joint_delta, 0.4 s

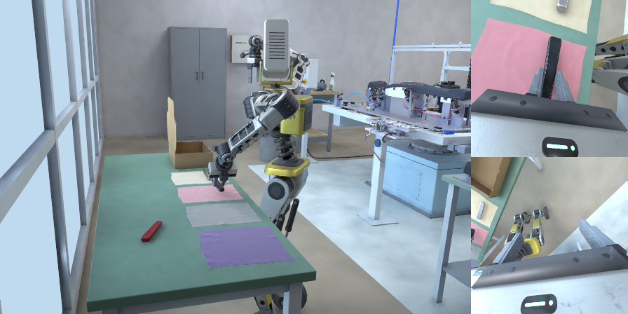R joints 2 122 40 111 -42 110 -138, 268 -301 431, 0 0 -100, 0 -100 0, 110. L joints 74 136 -123 130 121 -37 -92, 148 365 47, 40 -47 -79, -77 -64 0, 24. Torso joints 455. Base. Camera -593 1847 580, 40 -88 -25, -91 -41 2

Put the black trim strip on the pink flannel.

L514474453481496532483490 B500500500
